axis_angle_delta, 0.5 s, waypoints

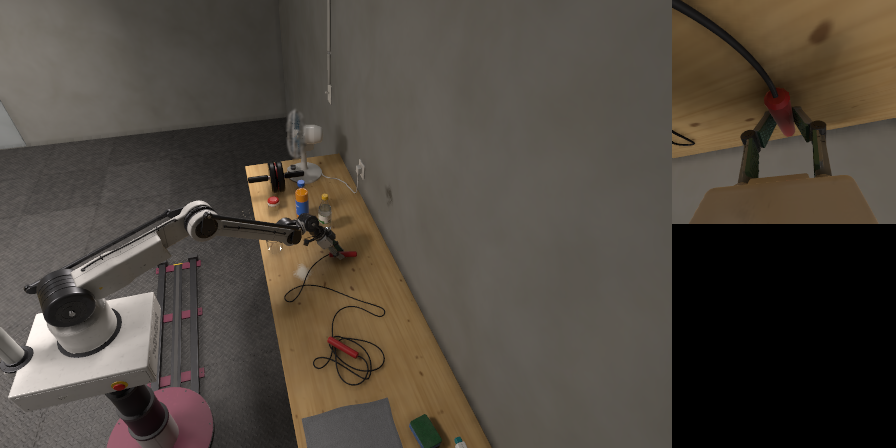R 339 -950 890, -13 -58 -80, 97 -22 0, 26. Base. Camera -886 -572 2241, 71 -20 -67, -26 -96 1

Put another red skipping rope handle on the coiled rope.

position: -4.3 0.8 19.9; rotation: 0.90 -0.35 0.25 11.6; gripper: 0.0
